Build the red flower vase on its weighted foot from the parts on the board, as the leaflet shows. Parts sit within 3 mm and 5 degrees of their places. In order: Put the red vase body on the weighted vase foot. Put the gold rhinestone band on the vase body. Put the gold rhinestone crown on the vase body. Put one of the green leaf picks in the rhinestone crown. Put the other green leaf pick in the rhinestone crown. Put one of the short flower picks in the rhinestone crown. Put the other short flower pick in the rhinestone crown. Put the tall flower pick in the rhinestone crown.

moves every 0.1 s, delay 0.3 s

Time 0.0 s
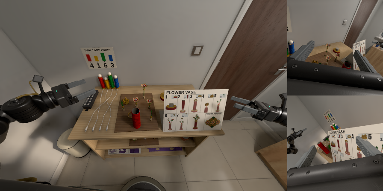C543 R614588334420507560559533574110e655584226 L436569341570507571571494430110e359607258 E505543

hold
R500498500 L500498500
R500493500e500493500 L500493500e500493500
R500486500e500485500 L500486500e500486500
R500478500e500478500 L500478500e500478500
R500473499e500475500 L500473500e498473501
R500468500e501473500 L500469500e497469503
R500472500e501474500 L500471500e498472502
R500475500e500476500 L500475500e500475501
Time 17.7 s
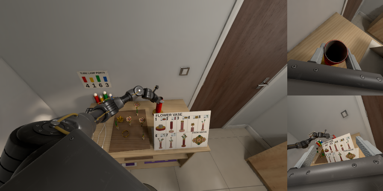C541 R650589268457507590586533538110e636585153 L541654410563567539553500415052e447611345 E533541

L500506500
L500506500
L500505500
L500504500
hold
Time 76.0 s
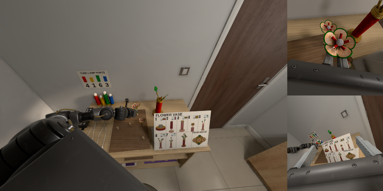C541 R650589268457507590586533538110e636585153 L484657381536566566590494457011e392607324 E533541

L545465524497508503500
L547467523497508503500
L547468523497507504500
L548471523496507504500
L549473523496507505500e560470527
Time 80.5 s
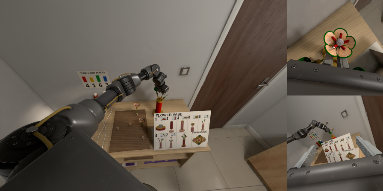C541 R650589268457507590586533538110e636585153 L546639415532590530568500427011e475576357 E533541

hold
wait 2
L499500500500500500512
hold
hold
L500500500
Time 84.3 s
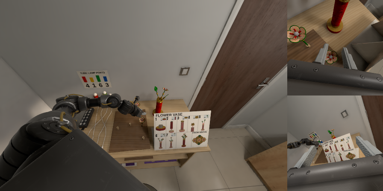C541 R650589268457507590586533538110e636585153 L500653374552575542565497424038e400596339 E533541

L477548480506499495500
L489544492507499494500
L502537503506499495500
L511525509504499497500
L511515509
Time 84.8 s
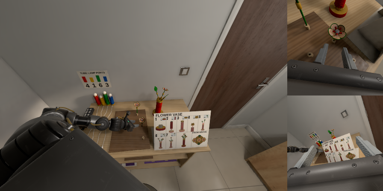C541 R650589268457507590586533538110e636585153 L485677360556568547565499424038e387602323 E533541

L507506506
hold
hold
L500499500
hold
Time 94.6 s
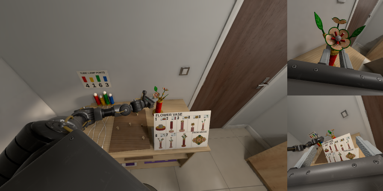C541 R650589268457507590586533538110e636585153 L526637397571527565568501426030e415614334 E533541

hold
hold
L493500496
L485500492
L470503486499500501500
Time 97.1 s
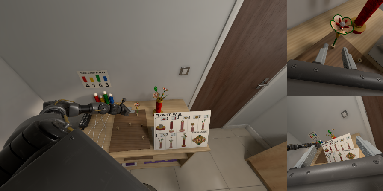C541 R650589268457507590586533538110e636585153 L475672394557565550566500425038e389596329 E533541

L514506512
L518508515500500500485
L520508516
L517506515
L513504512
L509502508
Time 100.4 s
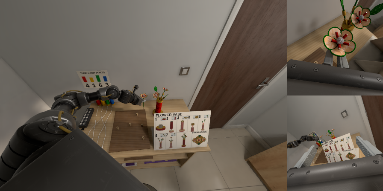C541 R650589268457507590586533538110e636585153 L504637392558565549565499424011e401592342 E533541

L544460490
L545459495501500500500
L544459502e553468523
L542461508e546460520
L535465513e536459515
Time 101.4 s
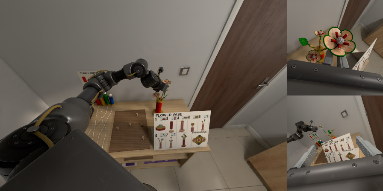C541 R650589268457507590586533538110e636585153 L540603386558564550565500424011e442573361 E533541

hold
hold
L498500506
L495500514
L490500527
L487501537
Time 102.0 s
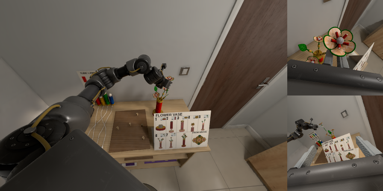C541 R650589268457507590586533538110e636585153 L545598389559563551565500424011e445570362 E533541

L486503541
L487507537
L491515525
L495523513
L499529504
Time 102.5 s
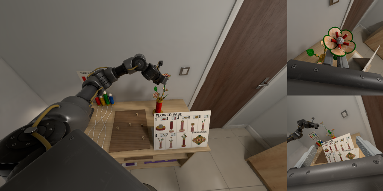C541 R650589268457507590586533538110e636585153 L541598401559563550565500424011e441570362 E533541

L499530501
L499530500
L499529500
L500523500
L500516499
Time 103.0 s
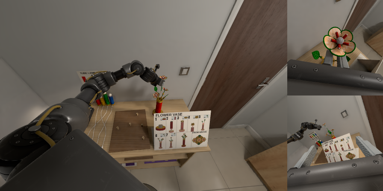C541 R650589268457507590586533538110e636585153 L539607408559563550565500424011e438576360 E533541

L500508499
hold
hold
hold
L500501500
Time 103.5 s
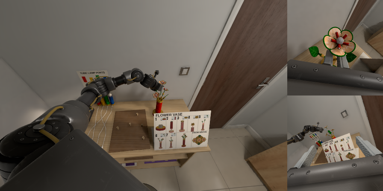C541 R650589268457507590586533538110e636585153 L539618408559563551565500424011e436582358 E533541

L500503500
L500505500
L500506500
L500506500
L500506500
L499506500
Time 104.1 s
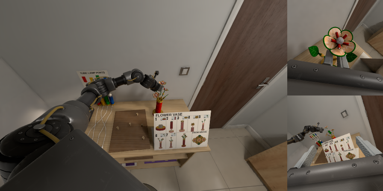C541 R650589268457507590586533538110e636585153 L539619408559563551565500424011e436582358 E533541

L500506500
L500506500
L500506500
L499506500
L499505500
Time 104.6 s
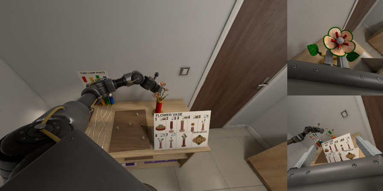C541 R650589268457507590586533538110e636585153 L538622408559563550565500424011e436584358 E533541

L500504500
hold
hold
hold
hold
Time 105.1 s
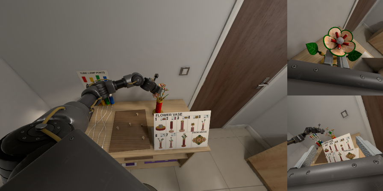C541 R650589268457507590586533538110e636585153 L538625408559563551565500424011e436585357 E533541

L500500500500500500513
hold
hold
hold
L497497498
L494493495
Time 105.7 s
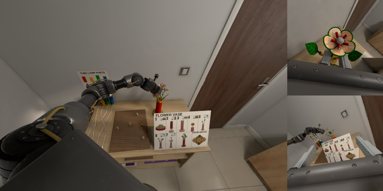C541 R650589268457507590586533538110e636585153 L539625408559563551565500424024e436585357 E533541

L488488491500500500515
L484483486
L478478481
L473474476
L470475474
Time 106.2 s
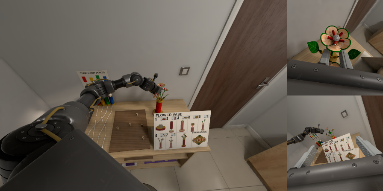C541 R650589268457507590586533538110e636585153 L537623407559563551565500424029e434584357 E533541

L472478476
L477484480
L484490487
L491495492
hold
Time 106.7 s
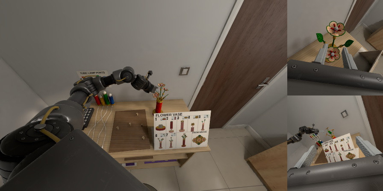C541 R650589268457507590586533538110e636585153 L526613397559563551565500424039e422578356 E533541

hold
hold
hold
hold
hold
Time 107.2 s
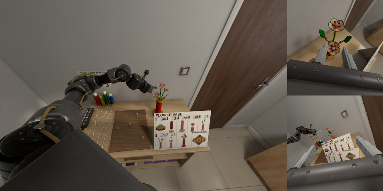C541 R650589268457507590586533538110e636585153 L520609392559563551565500424039e418576356 E533541

hold
hold
hold
hold
hold
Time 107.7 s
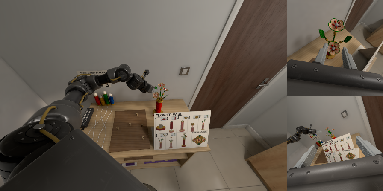C541 R650589268457507590586533538110e636585153 L520609392559563550565500424039e418576356 E533541

hold
hold
hold
hold
hold
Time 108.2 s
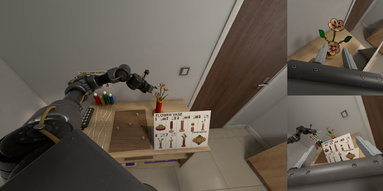C541 R650589268457507590586533538110e636585153 L520609392559563550565500424039e418576356 E533541

done
